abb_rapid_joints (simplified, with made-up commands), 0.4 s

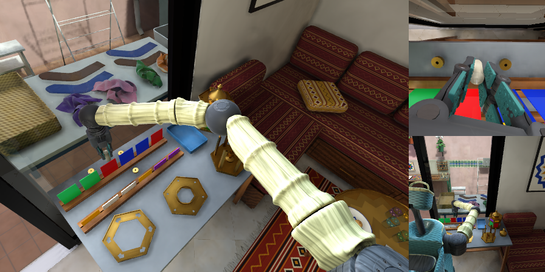R joints 84 16 77 61 -88 -74 54, 925 -28 84, 0 0 -100, -15 -99 0, 19. Torso joints 761. Base. Camera 278 83 948, 42 -48 -77, -63 -76 13
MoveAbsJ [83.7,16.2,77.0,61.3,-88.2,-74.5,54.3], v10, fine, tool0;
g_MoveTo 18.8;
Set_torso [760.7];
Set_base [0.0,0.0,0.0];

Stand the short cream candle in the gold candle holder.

MoveAbsJ [87.2,19.1,77.7,66.3,-86.9,-77.1,55.8], v150, fine, tool0;
g_MoveTo 16.2;
Set_torso [758.8];
